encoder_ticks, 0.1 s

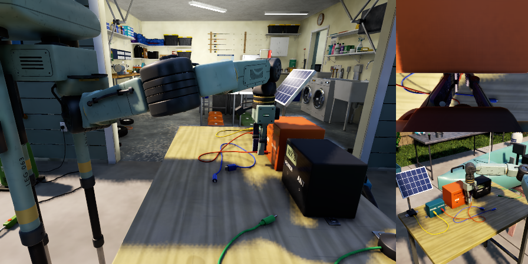R joints 42 104 -85 96 -76 92 -125, 748 66 859, 2 0 -100, 0 -100 0, 11. Torso joints 567. Base. Camera 575 -605 1118, -4 95 -29, 100 5 1
2528,3236,1076,3139,1183,3098,625,11,567,0,0,2048

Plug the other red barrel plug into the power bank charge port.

2523,3237,1074,3132,1174,3093,617,0,567,0,0,2048
